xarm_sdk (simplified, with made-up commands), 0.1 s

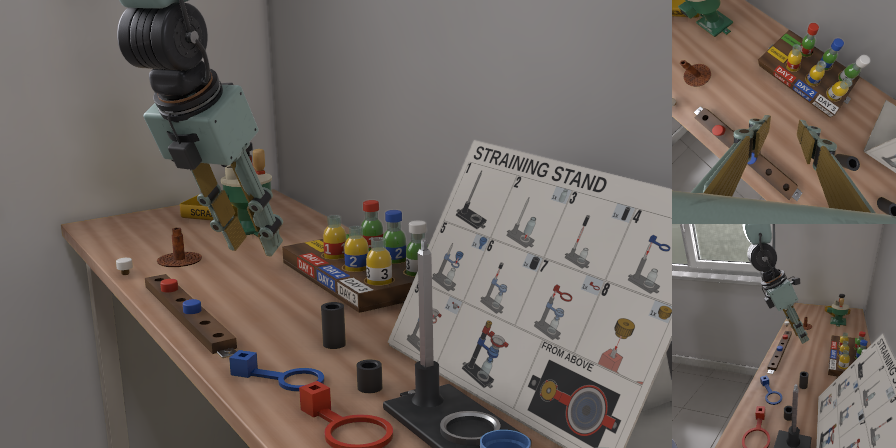R 720 428 124, 37 22 -90, 52 -85 1, 55. Base. Camera 230 -920 554, 41 87 -28, 90 -43 -5
arm.set_servo_cartesian([719.6, 427.7, 124.2, 179.7, -25.8, 31.7])
arm.set_gripper_position(265)
base.move(0.0, 0.0, 0.0)

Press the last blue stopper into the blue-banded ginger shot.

arm.set_servo_cartesian([667.4, 438.0, 108.2, 180.3, -24.9, 34.4])
base.move(0.0, 0.1, 0.0)
